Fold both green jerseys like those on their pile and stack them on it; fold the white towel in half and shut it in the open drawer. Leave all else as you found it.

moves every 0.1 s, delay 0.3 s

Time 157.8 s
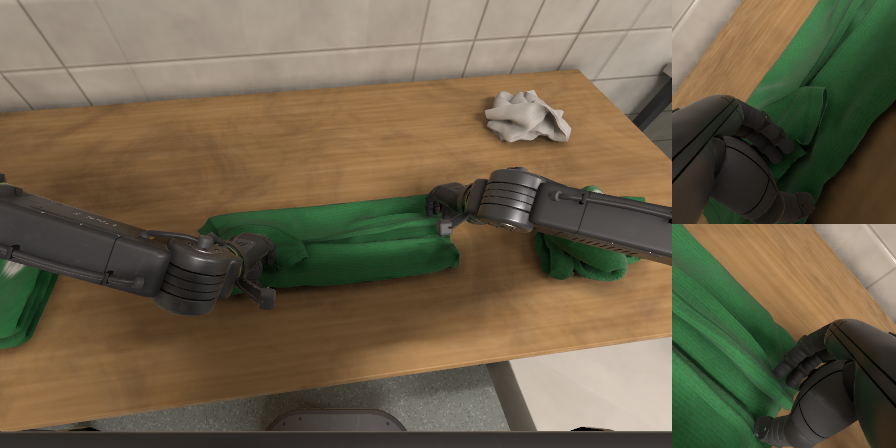C555 R551628343500600500476500597035t512515604i518563605m503564605r490564602l477566592e620569281 L472628315500600500478500402036t512485604i518436605m503436605r490436602l477434592e398552295 E500555

R500500498 L500500498
hold
hold
R500497499 L500497499
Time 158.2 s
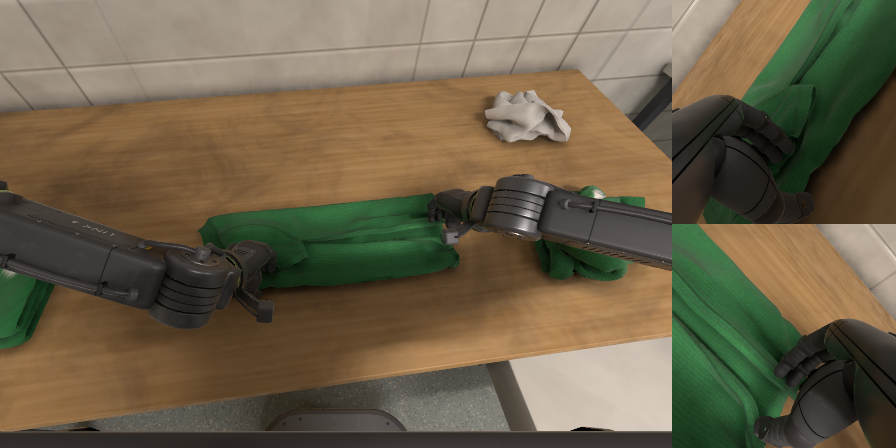C555 R552628340500600500474500597035t512515604i518563605m503564605r490564602l477566592e621568279 L472628313500600500476500403036t512485604i518436605m503436605r490436602l477434592e397553295 E500555

R500491499e500491501 L500492499e501490501
R500483499e500483501 L500483499e501482501
R500474499e500476501 L500475499e500475500
R500471499e500475501 L500471499e499473499
R500473499e500477501 L500473499e499475499
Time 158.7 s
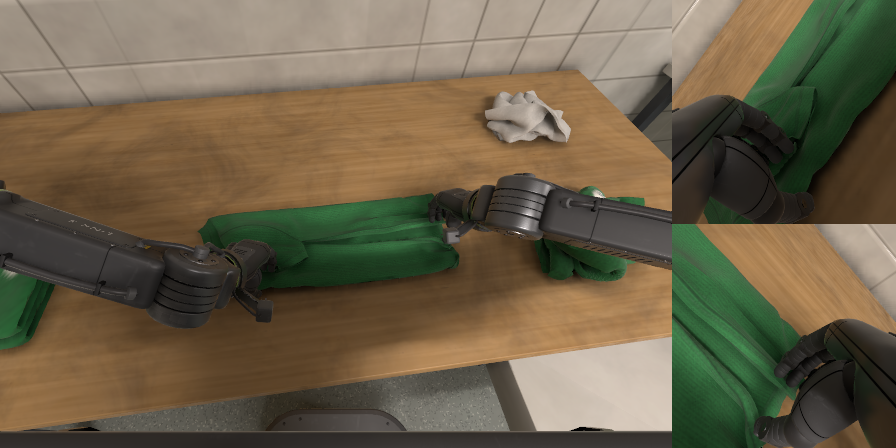C555 R552628340500600499474501597035t512515604i518563605m503564605r490564602l477566592e622568279 L473627313500600500476500403036t512485604i518436605m503436605r490436602l477434592e397552295 E500555

R499477499e499480501 L500477499e499478499
R499479499e499479501 L499479499e500479500
R499477499e499477501 L499477499e500477500
R500476499e499476501 L500476499e500476500
